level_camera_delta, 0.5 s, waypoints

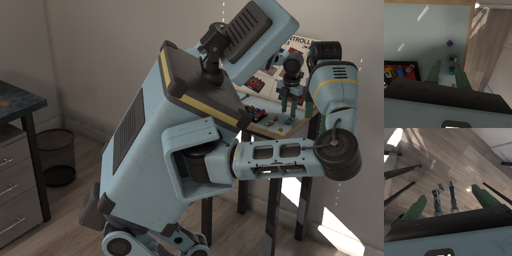R 351 655 1216, 0 100 0, 12 0 -99, 110. L 391 893 1766, 0 100 0, 65 0 -76, 34. Base. Camera 1757, 0 48 88, 100 0 0

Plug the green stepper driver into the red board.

R500500500 L510507495500501499500 B500500500
